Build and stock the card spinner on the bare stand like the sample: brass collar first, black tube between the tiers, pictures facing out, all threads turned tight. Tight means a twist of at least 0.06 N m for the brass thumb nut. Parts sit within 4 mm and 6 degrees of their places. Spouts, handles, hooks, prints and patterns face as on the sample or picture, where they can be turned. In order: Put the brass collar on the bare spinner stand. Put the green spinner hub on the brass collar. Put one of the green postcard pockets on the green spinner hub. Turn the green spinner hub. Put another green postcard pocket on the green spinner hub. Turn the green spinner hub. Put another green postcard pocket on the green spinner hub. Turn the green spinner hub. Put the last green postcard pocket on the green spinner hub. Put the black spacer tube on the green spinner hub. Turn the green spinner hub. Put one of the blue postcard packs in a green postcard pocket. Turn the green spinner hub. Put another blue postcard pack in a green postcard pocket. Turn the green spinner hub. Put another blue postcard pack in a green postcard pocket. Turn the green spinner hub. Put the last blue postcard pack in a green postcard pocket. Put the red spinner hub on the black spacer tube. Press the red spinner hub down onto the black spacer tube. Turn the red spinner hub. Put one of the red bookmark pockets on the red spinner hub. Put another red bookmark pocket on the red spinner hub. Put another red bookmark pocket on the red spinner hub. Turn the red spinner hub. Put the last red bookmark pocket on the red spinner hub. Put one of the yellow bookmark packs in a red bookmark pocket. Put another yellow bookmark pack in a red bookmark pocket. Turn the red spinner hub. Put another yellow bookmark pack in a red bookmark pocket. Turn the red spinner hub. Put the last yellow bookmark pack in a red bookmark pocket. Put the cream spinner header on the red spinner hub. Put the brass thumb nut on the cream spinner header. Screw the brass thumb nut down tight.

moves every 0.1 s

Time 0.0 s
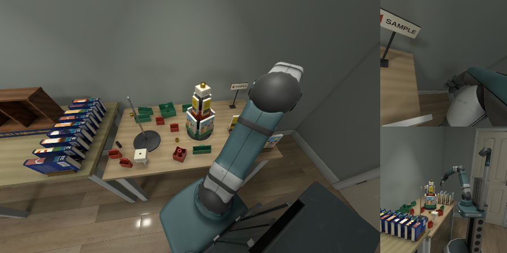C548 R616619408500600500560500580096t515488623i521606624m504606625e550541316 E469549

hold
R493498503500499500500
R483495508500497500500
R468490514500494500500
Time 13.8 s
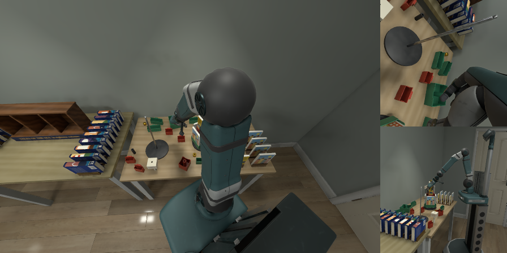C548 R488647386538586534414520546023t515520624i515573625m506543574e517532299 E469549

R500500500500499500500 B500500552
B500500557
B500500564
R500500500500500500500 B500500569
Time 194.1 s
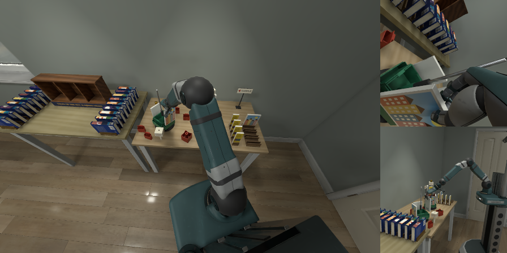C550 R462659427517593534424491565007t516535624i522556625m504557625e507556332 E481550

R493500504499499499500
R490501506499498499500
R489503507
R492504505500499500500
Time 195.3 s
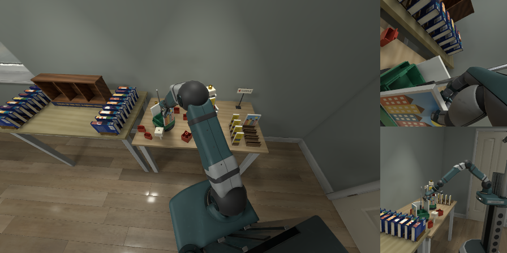C550 R458665431518593533422493563007t516535624i522556625m504557625e504561336 E481550

hold
hold
R499505498502498499500
R499511497503496498500
R499514497504496497500
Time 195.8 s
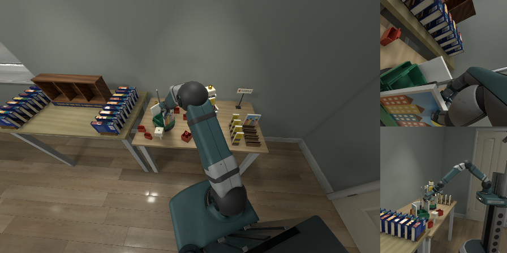C550 R458667430519591536421493560007t516535624i522556625m504557625e504562337 E481550

R499514497504496498500
R499514497503497498500
R499511497502498499500
R500506498501499499500
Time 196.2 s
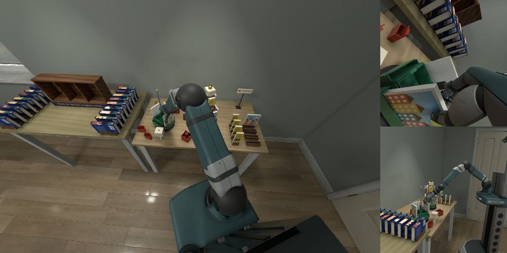C550 R458672429519589541418492556007t516535624i522556625m504557625e502565338 E481550

R500502499
hold
hold
Rt500508498i499495498m501498499
Rt501500500i500500501m500499500
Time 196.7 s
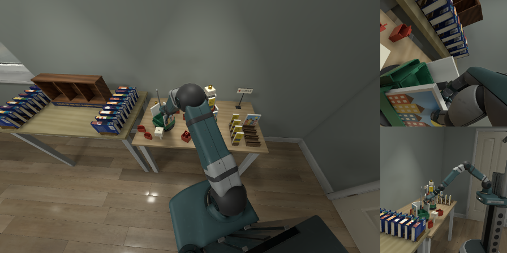C550 R458673429519589541417492556007t516535624i522557625m504557625e502565338 E481550

Rt500498500i500502500m500502500
R500499500t500496500i500504500m499504500
Rt499490500i500512499m500512500
R500497500t499482500i500520500m500517500
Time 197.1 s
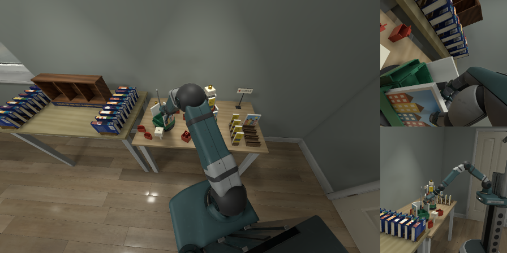C550 R458673429519589541417492556018t516529624i522563625m503563625e502565338 E481550

R500488500t499486500i500516500m500515500
R501476499499501501500m500509500
R507462497496507505500
R514454494492513509500
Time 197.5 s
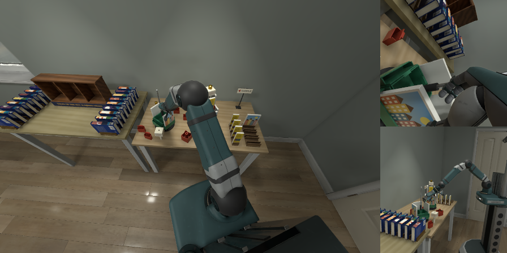C550 R459664429518591538420491559047t515516624i522578625m504578625e505559335 E481550

R518456491489518513500
R517464488488521515500
R515473487487523517500
R512479486487523517500
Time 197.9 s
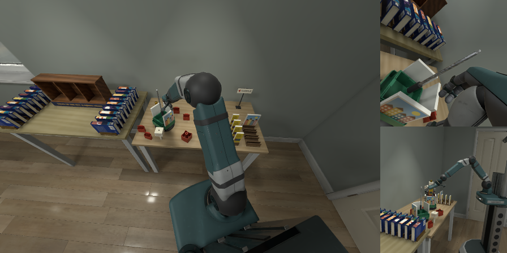C550 R465648423506598518443488581048t515515624i522578625m504578625e511549326 E481550

R508485486487523516500i499500500
R505489487487523516500
R502496489487523516500
R500501490487524516500
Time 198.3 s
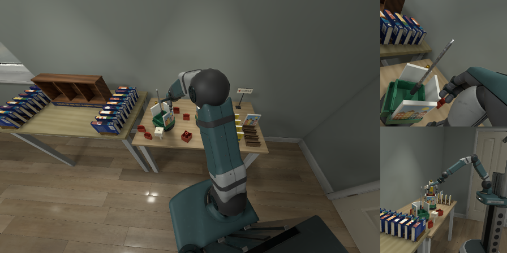C550 R466644417486599501475496597048t515515624i521579625m504578625e514545322 E481550

R497507492487524516500
R495512493488524515500
R494518495488524514500
R493522497488525514500
